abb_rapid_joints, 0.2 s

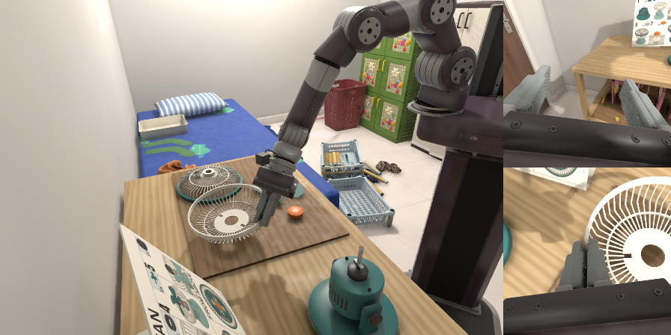R joints 47 34 54 66 -73 -27 -148, 475 -497 100, 66 -8 -75, -4 -100 7, 9. L joints 64 47 64 114 -77 -97 119, 317 221 181, 97 -21 -7, -22 -93 -30, 94. Torso joints 772. Base. Camera 983 -206 564, -75 -46 -48, -50 87 -5
T_ROB_R: MoveAbsJ [47.2,33.8,54.3,66.4,-72.6,-26.6,-148.3], vmax, fine, tool0;
T_ROB_R: g_MoveTo 8.6;
T_ROB_L: MoveAbsJ [63.8,46.9,63.7,113.5,-77.2,-96.8,119.4], vmax, fine, tool0;
T_ROB_L: g_MoveTo 94.0;
Set_torso [772.1];
Set_base [0.0,0.0,0.0];

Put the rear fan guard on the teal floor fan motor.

T_ROB_R: MoveAbsJ [40.6,34.1,39.0,77.8,-82.8,-16.4,-126.7], vmax, fine, tool0;
T_ROB_R: g_MoveTo 0.4;
T_ROB_L: MoveAbsJ [63.9,46.9,63.6,113.6,-77.2,-96.6,119.4], vmax, fine, tool0;
Set_base [0.1,0.2,0.0];
